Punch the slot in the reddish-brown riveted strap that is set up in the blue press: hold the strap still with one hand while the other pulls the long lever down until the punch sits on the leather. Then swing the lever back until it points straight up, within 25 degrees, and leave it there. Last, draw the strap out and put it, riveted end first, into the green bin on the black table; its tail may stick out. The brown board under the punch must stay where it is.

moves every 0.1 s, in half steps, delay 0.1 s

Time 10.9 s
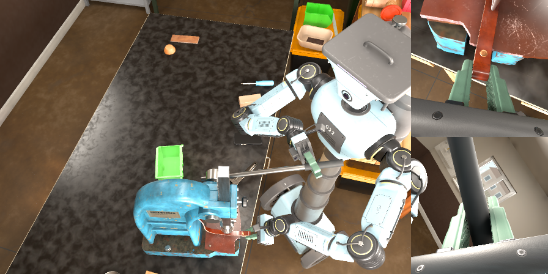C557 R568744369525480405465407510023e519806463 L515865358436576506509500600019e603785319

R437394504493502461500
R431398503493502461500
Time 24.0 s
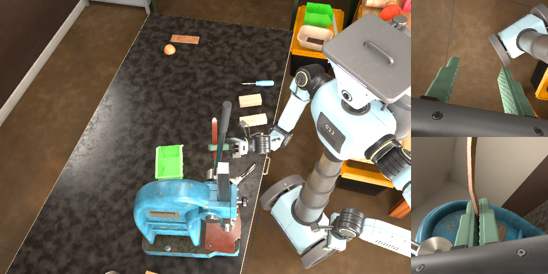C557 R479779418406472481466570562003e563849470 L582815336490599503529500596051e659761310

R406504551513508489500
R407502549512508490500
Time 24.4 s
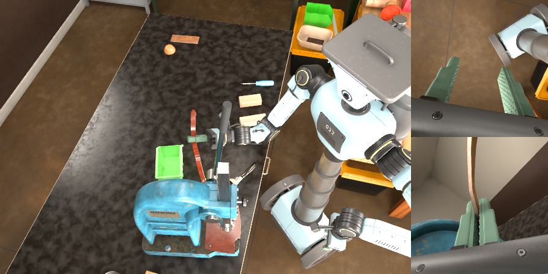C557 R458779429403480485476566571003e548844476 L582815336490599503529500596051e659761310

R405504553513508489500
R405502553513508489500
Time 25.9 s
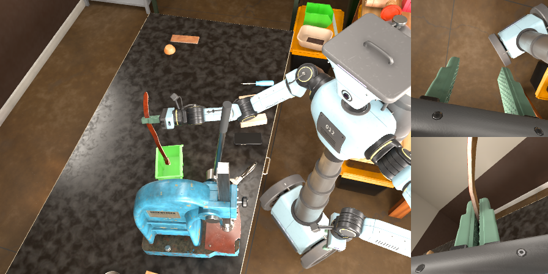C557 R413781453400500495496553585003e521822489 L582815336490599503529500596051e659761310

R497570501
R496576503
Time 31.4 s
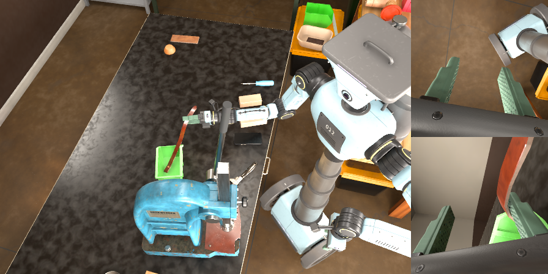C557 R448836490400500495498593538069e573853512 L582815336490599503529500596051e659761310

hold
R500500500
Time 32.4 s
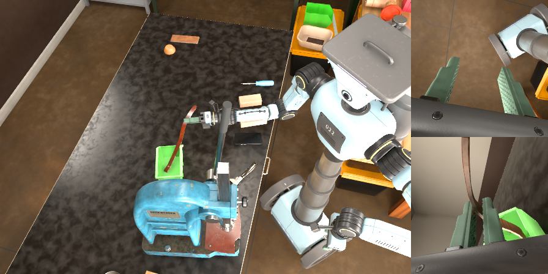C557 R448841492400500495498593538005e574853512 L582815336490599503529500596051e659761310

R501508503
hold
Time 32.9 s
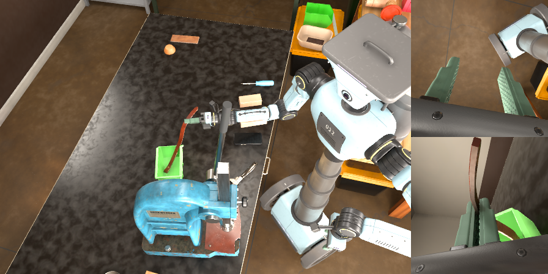C557 R448842493400500495498593538003e575853511 L583815336490599503529500596051e659761310

R487522498495494488500
R486528497493492487500
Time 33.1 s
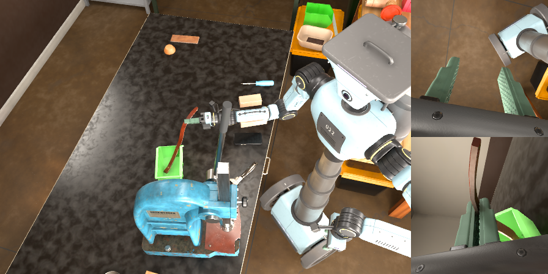C557 R447843493400502495500593537003e574853512 L583815336490599503529500596051e659761310

R486528497494492486500
R487526495494494486500
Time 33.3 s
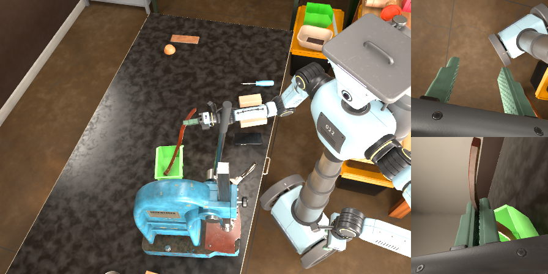C557 R446846492401506491503594534003e572851516 L582815337490599503529500596051e659761310

R486526497496494487500
R487528495496492487500
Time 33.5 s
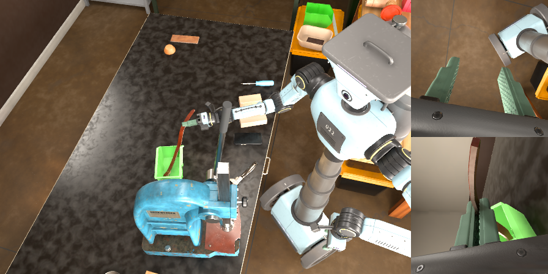C557 R444849492401511489507594532003e570850520 L582815337490599503529500596051e659761310

R486528497494492486500
R486526497493494487500
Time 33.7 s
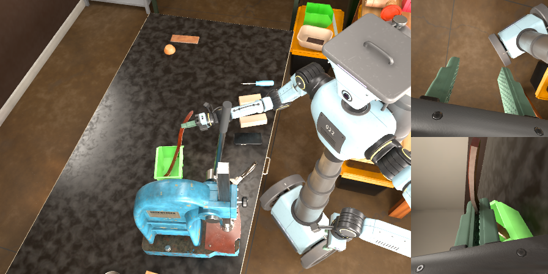C557 R443852491402516485511594531003e567848524 L583815336490599503529500596051e659761310

R488526496493494487500
R487526495494494486500
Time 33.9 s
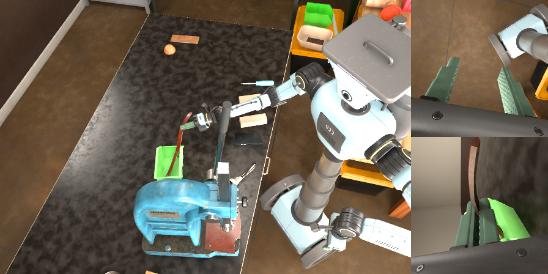C557 R441855491404520482515595529003e564845527 L582815337490599503529500596051e659761310

R486526497494494486500
R487526498496494487500
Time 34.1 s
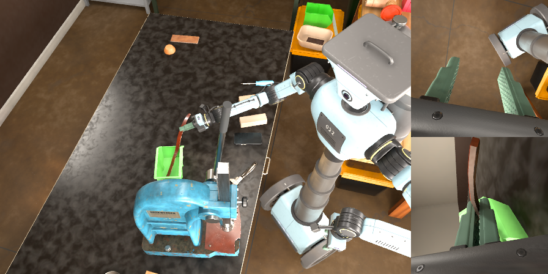C557 R440857490405523480518595527003e561843529 L583815336490599503529500596051e659761310

R489522499497494489500
R494514499
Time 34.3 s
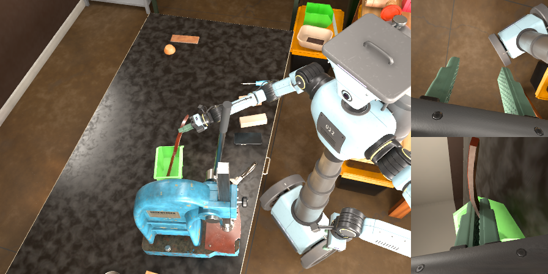C557 R438860490407529476523594525003e558840532 L583815337490599503529500596051e659761310

R498506499499500497500
hold
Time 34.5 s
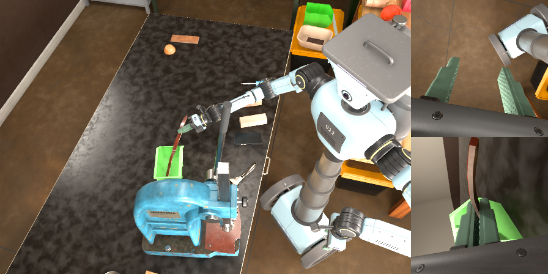C557 R438862490409531474524594524003e557838533 L582815337490599503529500596051e659761310

hold
hold
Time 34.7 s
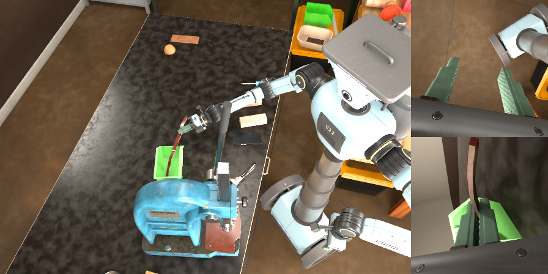C557 R438862490409531474525594524003e556838533 L583815336490599503529500596051e659761310

R497504492503502499540
R495506484503502499540
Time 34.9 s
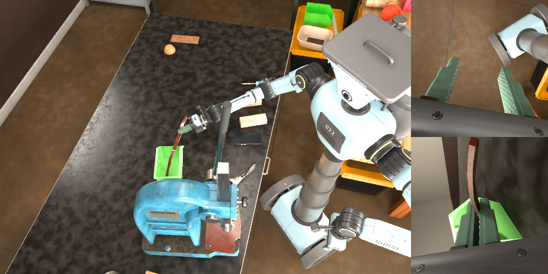C557 R438862490409531474525594524003e556838533 L583815337490599503529500596051e659761310

R492508480500500500540
R494508481500500500540
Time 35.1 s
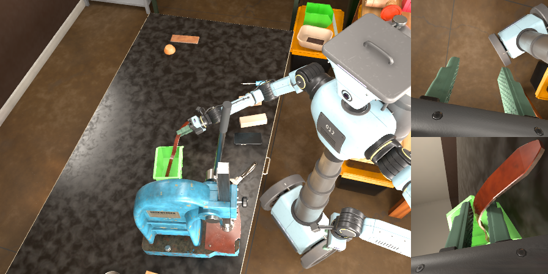C557 R437863488409532475526593525018e556839531 L583815337490599503529500596051e659761310

R497504487500500500540
R500502496500500500540
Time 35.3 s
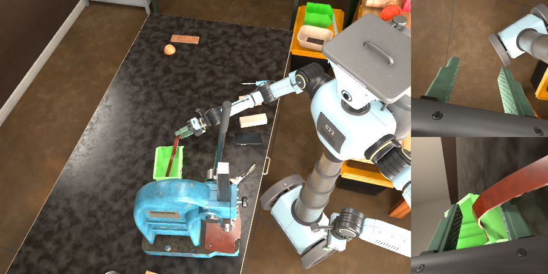C557 R436864486409532475526594524054e555840529 L582815336490599503529500596051e659761310

R500500500500500500539
hold
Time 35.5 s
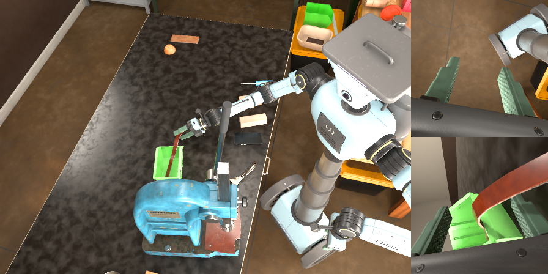C557 R436864485409531475525594524083e555840529 L583815336490599503529500596051e659761310

hold
hold
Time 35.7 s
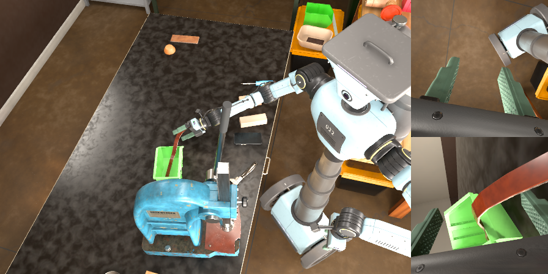C557 R436864485409532475526594524100e555840529 L582815336490599503529500596051e659761310

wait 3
R501500503
hold
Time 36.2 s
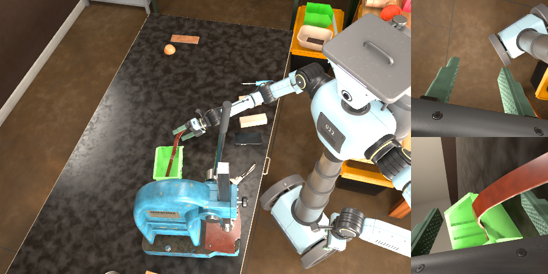C557 R436864485409532475526594524100e555840529 L582815336490599503529500596051e659761310

hold
hold
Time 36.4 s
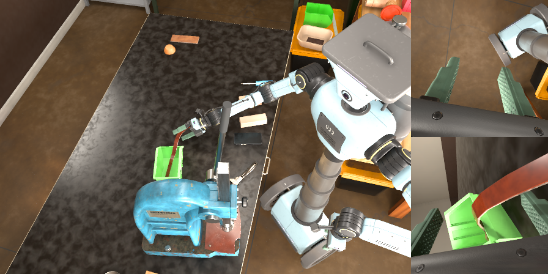C557 R436864486409532475525594524100e555840529 L583815336490599503529500596051e659761310

R520500506
R540502509
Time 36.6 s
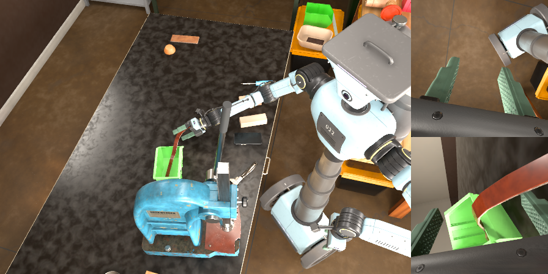C557 R437864486408531475525594524100e555840529 L582815336490599503529500596051e659761310

R550500512
R552498513e550508517
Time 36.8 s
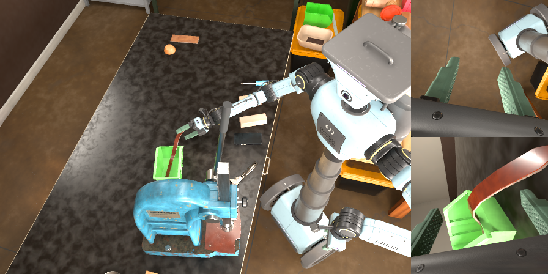C557 R442864487409532475526594524100e559841531 L582815336490599503529500596051e659761310

R554494514e553506519
R555484515e552500525
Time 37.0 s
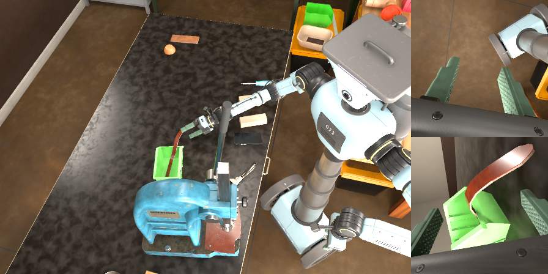C557 R448864489409532475526594524100e565842533 L582815336490599503529500596051e659761310

R551458515e544490532
R547434513
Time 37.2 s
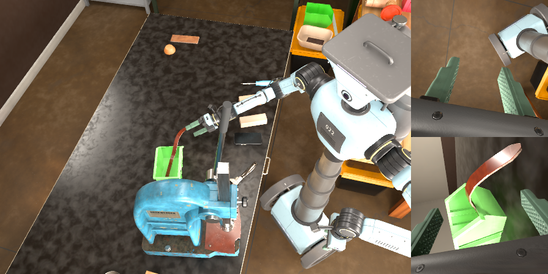C557 R454861490409532475526593524100e571842536 L582815336490599503529500596051e659761310

R543424513
R537428510
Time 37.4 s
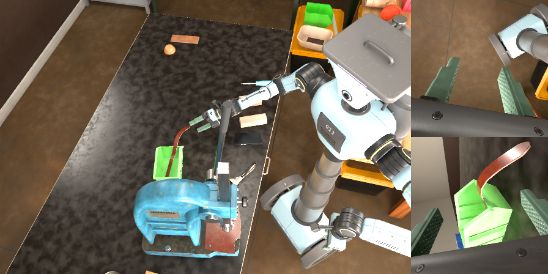C557 R459853492409532475526594524100e575840540 L583815337490599503529500596051e659761310

R530440507
R521458507
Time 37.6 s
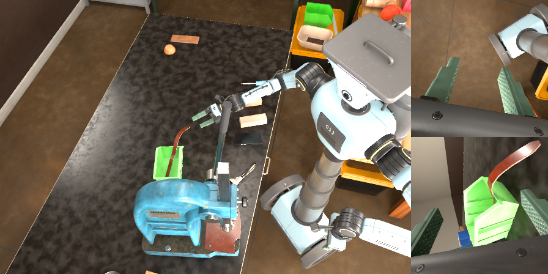C557 R463846493409532475526593525100e577837545 L582815336490599503529500596051e659761310

R510478503
hold
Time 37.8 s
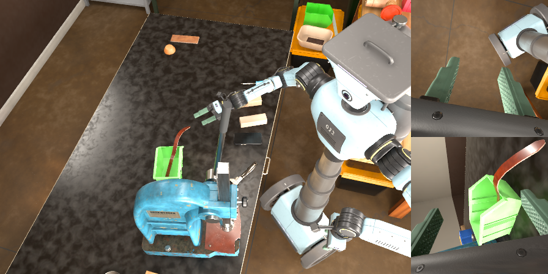C557 R465842494409532475526593525100e578835547 L583815336490599503529500596051e659761310

hold
hold
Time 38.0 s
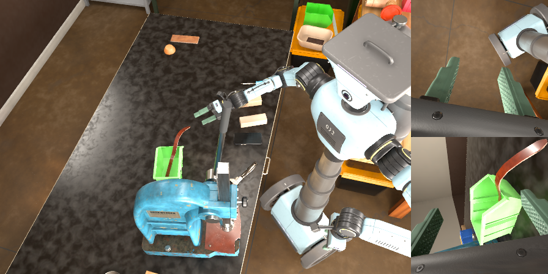C557 R465841493409532475526594525100e578834548 L582815336490599503529500596051e659761310

hold
hold
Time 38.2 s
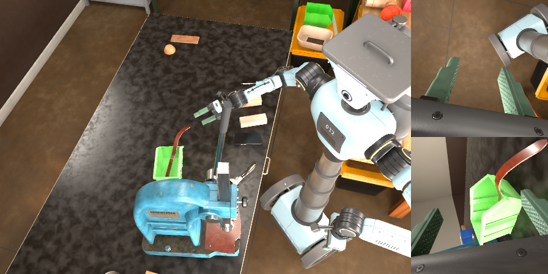C557 R465841493409532475525594525100e578834547 L582815336490599503529500596051e659761310

hold
hold
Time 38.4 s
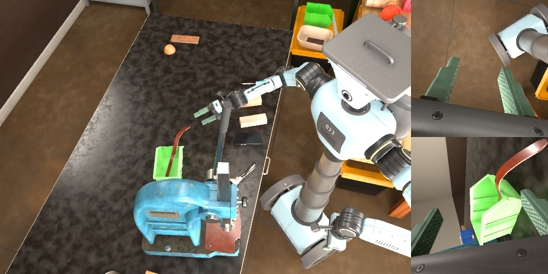C557 R465841493409532475525594525100e578834547 L583815336490599503529500596051e659761310

hold
hold
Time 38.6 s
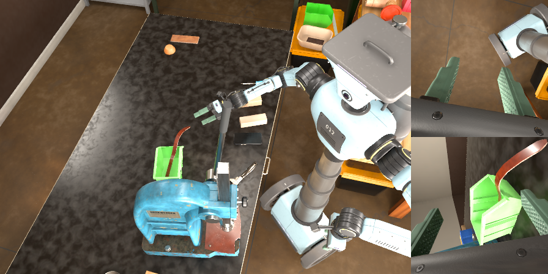C557 R465841493409532475525594525100e578834547 L582815336490599503529500596051e659761310

done
